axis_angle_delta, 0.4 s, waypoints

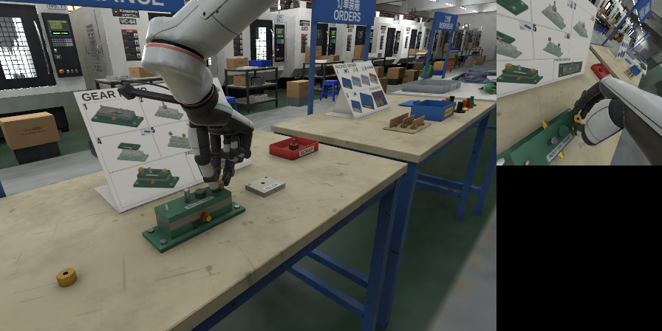R 680 213 81, 0 0 -100, 64 -77 -1, 14, tips 16 49 175, 34 83 177, 8 86 176, -14 61 80, -31 59 72. Camera 150 441 336, 80 -47 -36, -52 -86 -4

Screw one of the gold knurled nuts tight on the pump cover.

position: -0.1 -0.2 -0.1; rotation: -0.34 0.32 -0.89 1.0; gripper: 1.3; thumb: 0.0 -0.1 0.0; index: 0.0 0.1 0.0; middle: 0.0 0.1 0.0; ring: 0.0 0.0 0.0; little: 0.1 0.0 0.0
